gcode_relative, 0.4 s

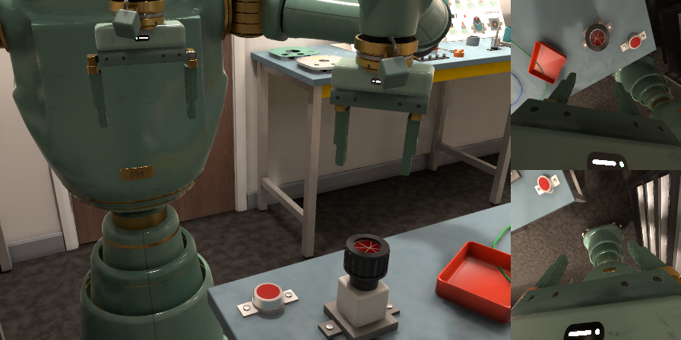R 348 19 238, 0 0 -100, 0 -100 0, 110. L 516 281 205, -2 1 -100, -60 -80 1, 70. Camera 1022 -23 453, -87 26 -42, 28 96 0

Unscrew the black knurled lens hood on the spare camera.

T2 G91 G1 X53.5 Y-24.5 Z-36.7 A-0.1 B-0.1 C-15.9 S70.0
